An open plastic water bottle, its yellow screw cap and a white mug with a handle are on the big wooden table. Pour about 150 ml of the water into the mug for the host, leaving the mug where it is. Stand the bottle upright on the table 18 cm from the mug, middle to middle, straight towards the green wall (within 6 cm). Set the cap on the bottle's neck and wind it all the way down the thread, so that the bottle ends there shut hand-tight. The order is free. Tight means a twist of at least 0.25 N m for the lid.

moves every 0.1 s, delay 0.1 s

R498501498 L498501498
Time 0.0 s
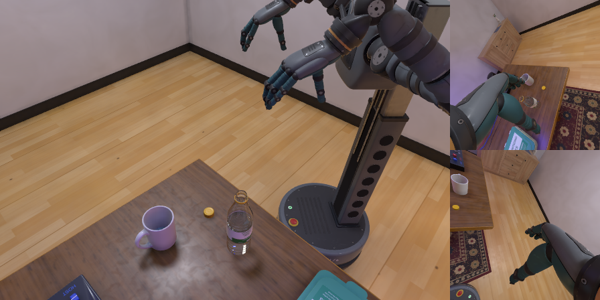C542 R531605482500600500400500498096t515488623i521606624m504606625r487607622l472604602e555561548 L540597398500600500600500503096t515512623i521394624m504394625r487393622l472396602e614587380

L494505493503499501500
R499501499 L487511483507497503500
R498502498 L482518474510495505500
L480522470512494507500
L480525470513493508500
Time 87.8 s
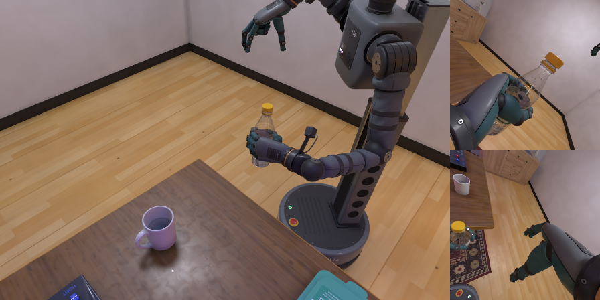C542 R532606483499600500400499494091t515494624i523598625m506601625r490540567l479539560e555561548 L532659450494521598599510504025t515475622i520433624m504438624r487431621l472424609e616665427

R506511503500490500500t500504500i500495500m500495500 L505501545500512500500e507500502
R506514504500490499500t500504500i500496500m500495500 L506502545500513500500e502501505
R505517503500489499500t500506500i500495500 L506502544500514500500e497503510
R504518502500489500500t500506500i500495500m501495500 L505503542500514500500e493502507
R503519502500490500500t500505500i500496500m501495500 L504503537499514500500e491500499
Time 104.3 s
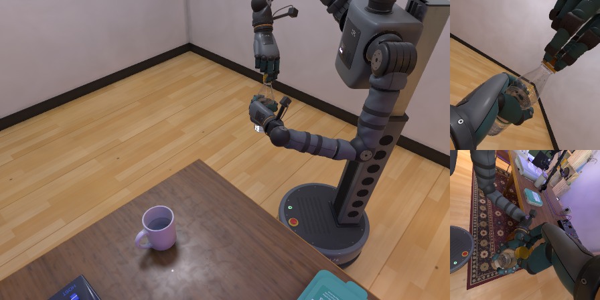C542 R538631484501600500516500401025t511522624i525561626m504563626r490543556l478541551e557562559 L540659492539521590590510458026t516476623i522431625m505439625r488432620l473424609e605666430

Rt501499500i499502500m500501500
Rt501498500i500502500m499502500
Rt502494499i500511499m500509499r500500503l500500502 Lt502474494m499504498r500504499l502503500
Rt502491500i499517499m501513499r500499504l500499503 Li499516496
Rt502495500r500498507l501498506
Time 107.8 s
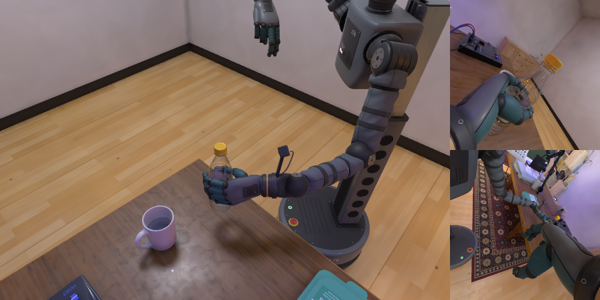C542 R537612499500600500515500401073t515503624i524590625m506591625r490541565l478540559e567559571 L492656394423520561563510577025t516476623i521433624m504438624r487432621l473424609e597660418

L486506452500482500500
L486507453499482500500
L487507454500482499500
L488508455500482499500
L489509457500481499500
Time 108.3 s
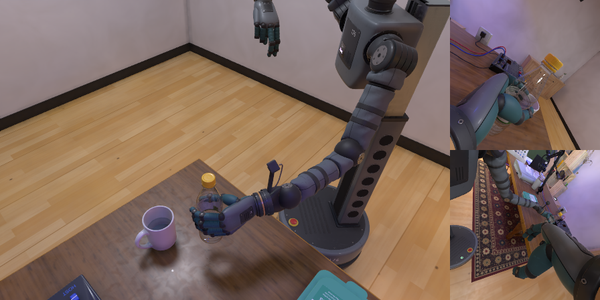C542 R537612499500600500515500401073t515503624i524590625m506591625r490541565l478540559e567559571 L485658368407520532534509594025t516476623i521433624m504438624r487432621l473424609e587655415

L490510460500481499500
L491510463500482499500t502474494i500513498r501505498l499503500
L493510467500483500500
L494510472500484500500
L494511477500487499500t502474493i500515497l500503500
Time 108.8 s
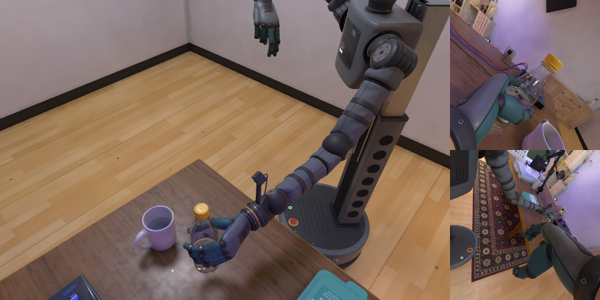C542 R537612499500600500515500401073t515503624i524590625m506591625r490541565l478540559e567559571 L483660350402521502503509600026t516476623i521431625m504438624r488432620l472424609e579650415

L495512480500490499500
L498512481500493500500
L500514482500496500500
L500514485
L497510491
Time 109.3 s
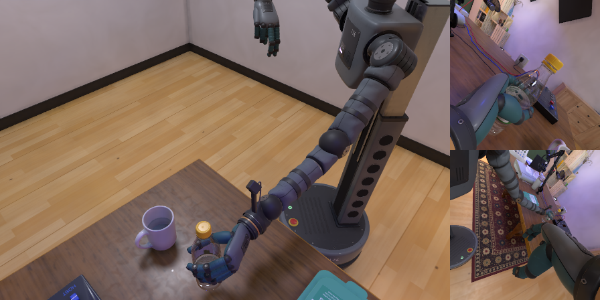C542 R537612499500600500515500401073t515503624i524590625m506591625r490541565l478540559e567559571 L485664340403522487489509599026t516476623i522432625m504438624r488432620l472424609e575644410

hold
hold
hold
L494509495
L495512494
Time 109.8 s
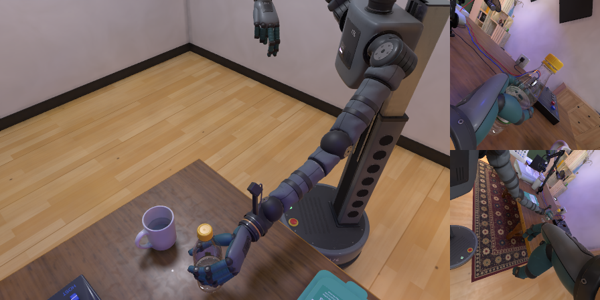C542 R537612499501600500515500401073t515503624i524590625m506591625r490541565l478540559e567559571 L485665341403522487489509599026t516476623i522432625m504438624r488432620l472424609e575644410

L495512494
L494512494r500504499l501504500
L494511494
L494510494500500499500
L494509494
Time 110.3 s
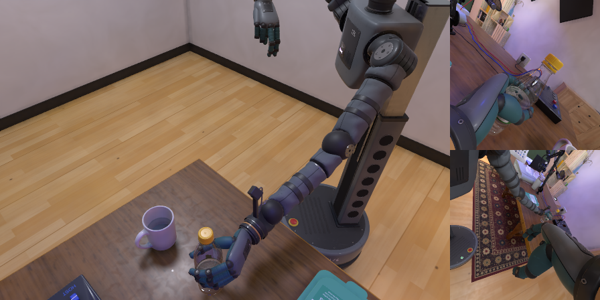C542 R537612499500600500515500401073t515503624i524590625m506591625r490541565l478540559e567559571 L485668340403522487489509599026t516476623i522432625m504438624r488432620l473424609e575642408

hold
hold
Lt501487498i499508499m500502499r500502499l500502500
Lt499500500i500501500m500501500r500501500l500501500
Lt500501500i500499500m500499500r500499500l500499500
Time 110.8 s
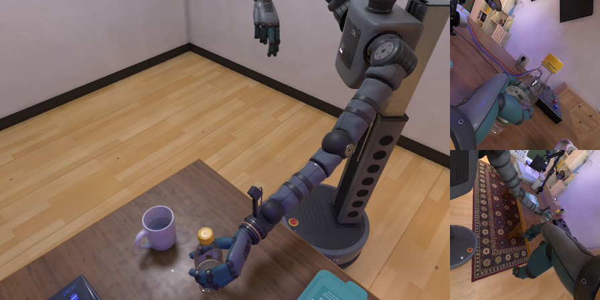C542 R537612499500600500515500401073t515503624i524590625m506591625r490541565l478540559e567559571 L485668340403522487489509599029t515478623i521431625m504438624r488432620l473424609e575642408

Li500499500m500498500r500498500l500498500
Lt500499500i500499500m500497500r500497500l500497500
Lt500499500i500499500m500497500r500497500l500497500
Lt500507501i500492500m500486500r500491500l500493500
Lt500515501i500485500m500484501r500486501l500488500
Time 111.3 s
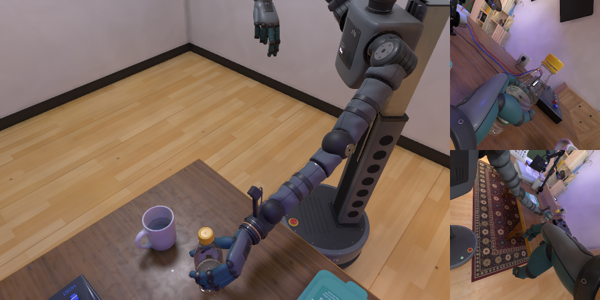C542 R537612499500600500515500401073t515503624i524590625m506591625r490541565l478540559e567559571 L485668340403523487489509599039t516483624i522425625m504432625r488426621l473419609e575642408

L493508494t499523500i499478499m500480501r500484501l499486498
Lt500521500i499478499m500480501r500484500l499487496
Lt500514499i499485499m500481499r500486500l500490496
Lt500504500i500495500m500488499r500489500l500495498
Lt500499500i500501501
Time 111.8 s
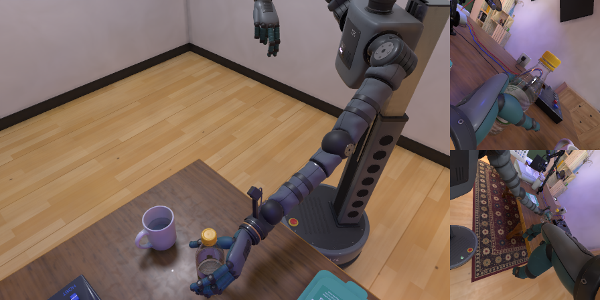C542 R537612499501600500515500401073t515503624i524590625m506591625r490541565l478540559e567559571 L485668340403522487489509599094t515509624i521398624m504402625r487402622l472400605e575642408

hold
L498506496500501501500t500503499i500500501m500494500r500494500l500496498
L506505498t500505498i500496499m500493500r500493500l499495497
L516502498t500505499i501495499m500495500
L525499498499500501500
